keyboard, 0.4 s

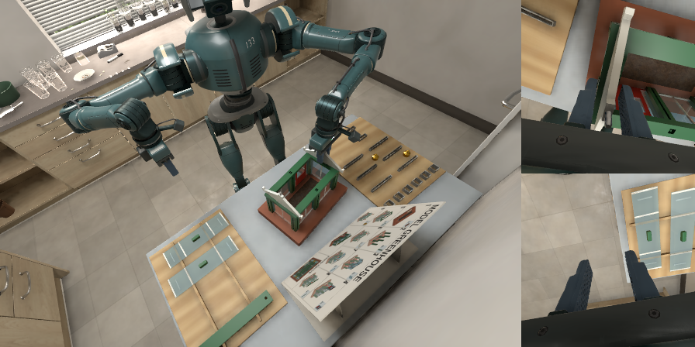R -352 548 442, 0 100 0, 61 0 -79, 40. L 130 663 526, 0 100 0, -69 0 -72, 26. Base. Camera 1641, -11 81 58, 99 13 0

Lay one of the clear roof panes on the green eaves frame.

L> d2 r52 w3
